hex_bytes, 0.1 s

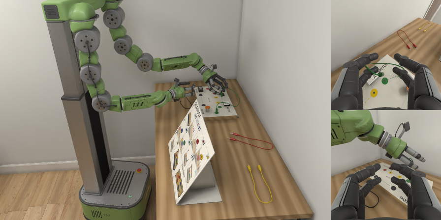R 111 802 1590, 72 9 69, 70 -1 -72, 22, tips 18 -19 146, 18 19 146, -18 19 146, -18 -19 146. L 301 825 1584, 60 53 -59, -70 0 -71, 34, tips 18 25 146, 18 -25 146, -18 -25 146, -18 25 146. Base. Camera 980, -2 51 86, 100 5 0

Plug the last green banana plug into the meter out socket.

80682D81D800800800CA38007D680080082C8018008268018007D08018178117DC800800800BB1800800800800800800800800800800800800800800800
